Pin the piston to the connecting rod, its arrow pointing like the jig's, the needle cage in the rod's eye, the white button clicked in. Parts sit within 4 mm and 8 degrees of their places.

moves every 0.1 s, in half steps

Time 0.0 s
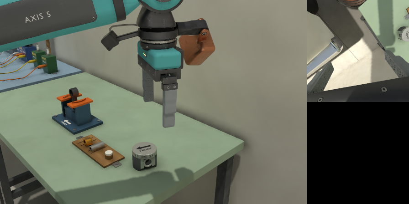C524 R503569385500600500469500595110

R498498501500500500460
R490502509500500500460
R482506523500498500460
R465514547500496500460
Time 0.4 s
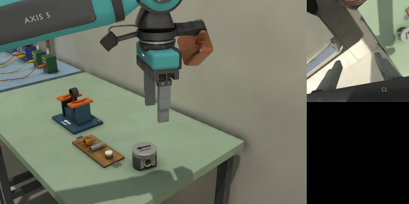C524 R501569387500600500468500595059

R447524574500492500467
R430534601500490500500
R417540620500490500500
R412544630502488499500
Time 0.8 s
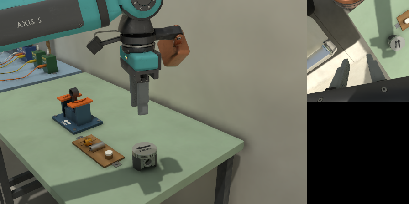C524 R491575403500600499463501593037

R407544634502488499500
R408548636502488499500
R406548636502488499500
R406546636503488501500
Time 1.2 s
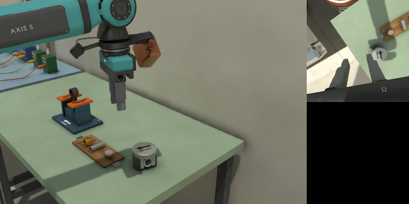C524 R477582424501600499457501590037

R406546636503488501500
R406546636503488501500
R406548636503488501500
R406548636503488501500
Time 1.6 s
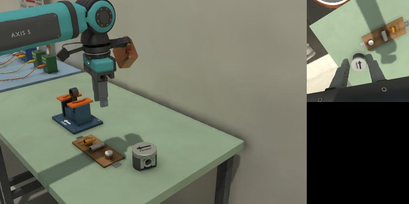C524 R462590446500600499451501587037

R406548636503488501500
R409556633503488501500
R413568626503486501500
R427588604
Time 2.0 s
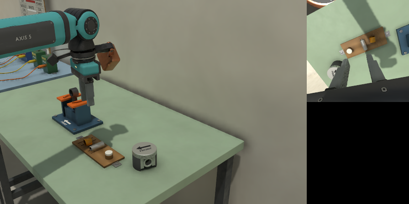C524 R449600466500600499445501584037

R445606577
R466602545
R482588523
R492558507
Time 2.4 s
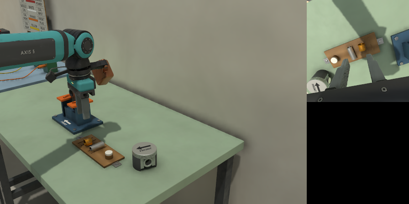C524 R443614474500600500444500583037

R496530501502498499500
hold
hold
R499498498500500500500
hold
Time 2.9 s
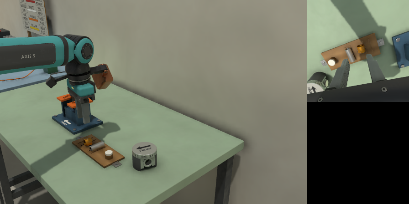C524 R443618474500600500443500582037

hold
R497510499
R496526499
R490554501500502500500
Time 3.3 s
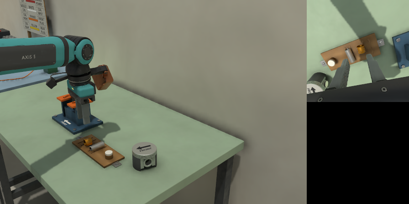C524 R443619475500600500443500582037

R487578504
R487590504
R491590503
R494578500
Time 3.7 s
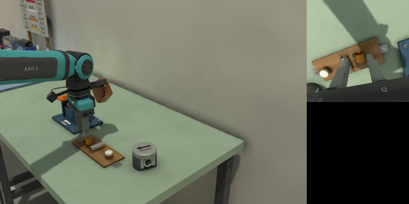C524 R441632476500600500444500583037

R496564499
R497546497
hold
R499510496
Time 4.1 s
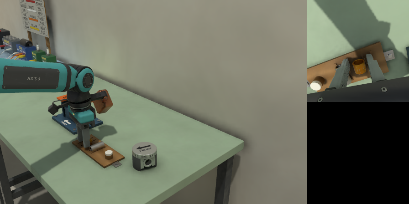C524 R441641476500600500444500583037

hold
hold
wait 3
R497496497
R497494497
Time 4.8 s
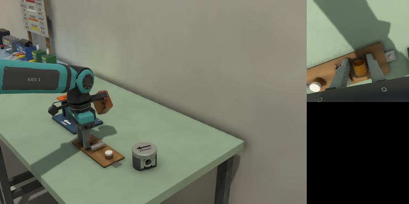C524 R441642475500600500444500583037

hold
R499496498
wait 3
R499498498500500500463
hold
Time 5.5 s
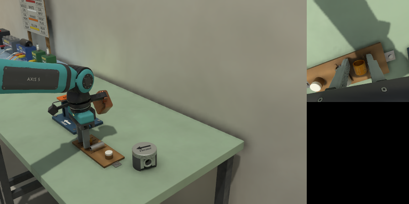C524 R441642475500600500444500583037

hold
hold
R499492496
R497476497
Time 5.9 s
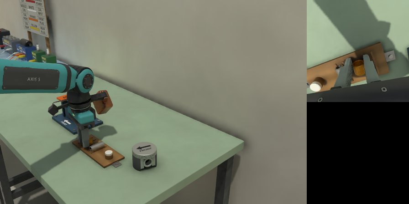C524 R441641475500600500444500583024

R497454497
R496418499
R489390506
R473372528500498500500
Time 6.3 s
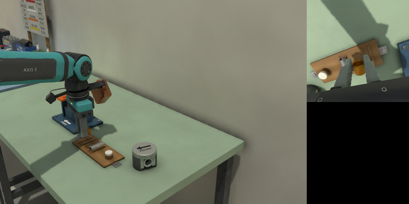C524 R440629476500600500444500583024

R455376555500496500500
R434404587500490500500
R417440614500486500500
R408472629501484502500
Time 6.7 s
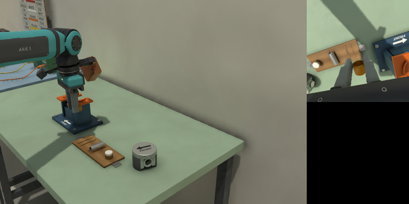C524 R430615490501600500440501580024

R403490635501484502500
R410498631501486502500
R422502621501488502500
R446504598
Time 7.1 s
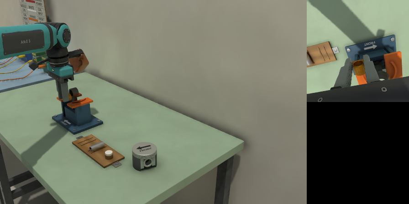C524 R418614508500600499434501576024

R467504572
R484504541
R494502519
hold
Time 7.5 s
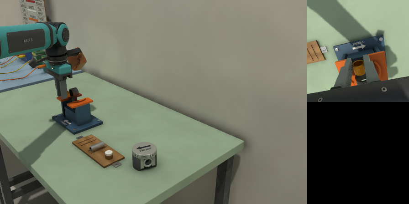C524 R414615517500600500433500574024

hold
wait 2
R501496502501498497500
R504496505
R506498506
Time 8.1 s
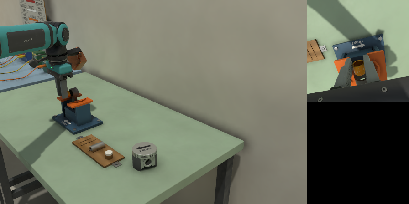C524 R414615518500600500433500574024

R509498508
R511498507
R511498507
R509498508
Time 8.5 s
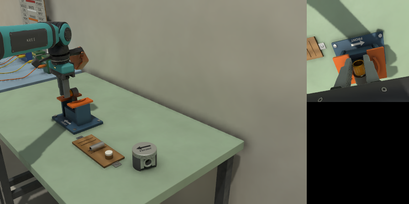C524 R416615519501600500433500574024

R509498508
R509496508
R508496506
R508496506
